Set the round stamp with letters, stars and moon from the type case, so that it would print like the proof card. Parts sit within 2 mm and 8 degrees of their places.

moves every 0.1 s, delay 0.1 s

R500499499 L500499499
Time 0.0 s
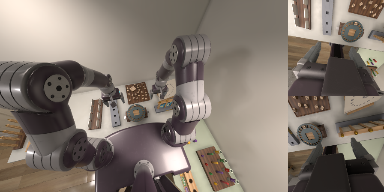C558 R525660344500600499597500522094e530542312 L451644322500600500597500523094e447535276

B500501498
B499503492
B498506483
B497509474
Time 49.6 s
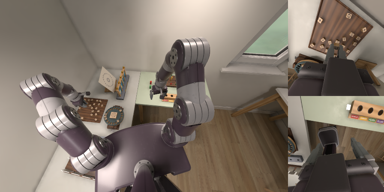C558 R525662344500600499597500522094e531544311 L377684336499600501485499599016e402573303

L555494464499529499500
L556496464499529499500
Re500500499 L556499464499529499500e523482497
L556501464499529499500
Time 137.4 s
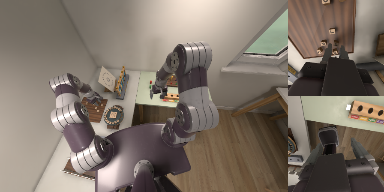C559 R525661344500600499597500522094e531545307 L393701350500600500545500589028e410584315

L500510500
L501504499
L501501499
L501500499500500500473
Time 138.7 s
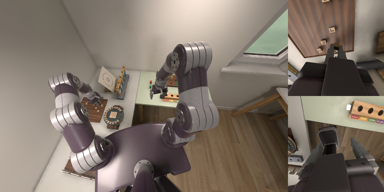C559 R525661344500600499597500522094e532545307 L395697349500600500547500588016e411583314

L539462482500516500500
L548471477500519500500
L553480475499519499500
L556488474499519499500
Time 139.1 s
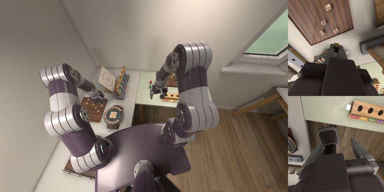C558 R525661344500600499597500522094e531545307 L411683341499600501566500575016e421566309

L556493473499519499500
L556498473499520499500
L556502474499520499500
L550507476500518499500
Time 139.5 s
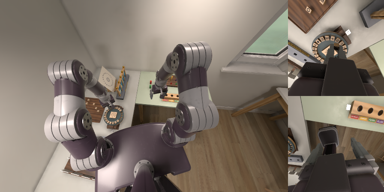C558 R525661344500600499597500522094e531545307 L435681330499600500584501554016e436558306

L542510479500517499500
L530509485500513499500
L519507491500509499500
L509504495
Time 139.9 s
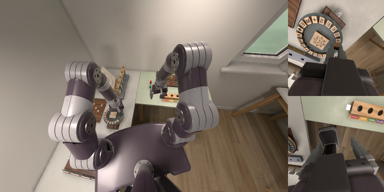C558 R525661344500600499597500522094e531545307 L450685323500600500594500535016e448559306

hold
hold
hold
L500505498
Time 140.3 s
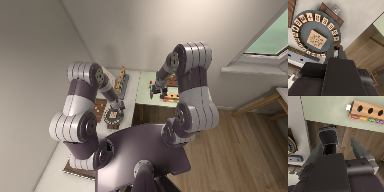C558 R525661344500600499597500522094e531545307 L451686322500600500595500532016e449560306

L500511498
L500511499
L500508500
L500505499
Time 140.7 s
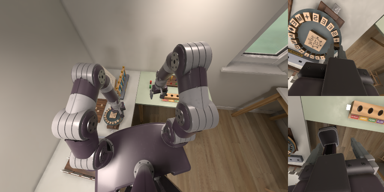C559 R525661344500600499597500522094e531545307 L451689322500600500595500532016e449563309

L500505499
L500505499
L500505499
L500503499
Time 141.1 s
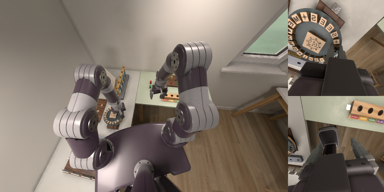C558 R525661344500600499597500522094e531545307 L451692322500600500595500532016e450565310

hold
hold
L500500499500500500510
L500500499500500500507
hold
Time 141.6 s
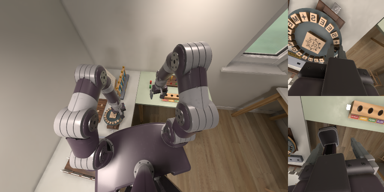C558 R525661344500600499597500522094e531545307 L451692322500600500595500532023e450566310

hold
L499495499
L499488499
L490482501500495500500
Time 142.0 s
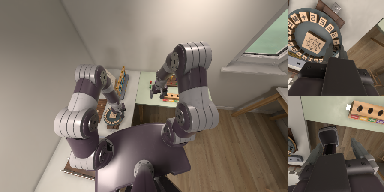C559 R525661344500600499597500522094e531545307 L451692322500600500595500532023e450566310

L475481504500488500500
L458484507501482500504
L446490509502479500500
L439495511502477501500
